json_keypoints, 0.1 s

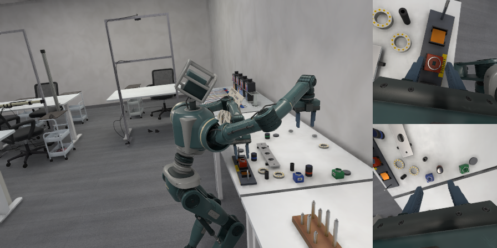R 420 -428 272, 0 2 -100, 90 -44 -1, 56. L 197 -216 78, -22 -46 -86, -91 41 2, 49. Base. Camera -547 -1338 747, 35 88 -32, 91 -40 -11
{"right": {"points": [420.4, -430.0, 391.7, 386.4, -411.5, 272.0, 454.4, -444.6, 271.4]}, "left": {"points": [223.3, -160.1, 180.7, 165.1, -201.6, 78.3, 228.3, -229.9, 77.2]}, "base": [0.0, 0.0, 0.000]}

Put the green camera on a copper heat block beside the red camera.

{"right": {"points": [444.8, -455.6, 351.2, 411.4, -438.0, 231.2, 479.8, -470.4, 231.2]}, "left": {"points": [235.4, -128.0, 211.2, 184.5, -171.3, 107.8, 236.7, -188.7, 104.1]}, "base": [-0.1, 0.1, 0.000]}
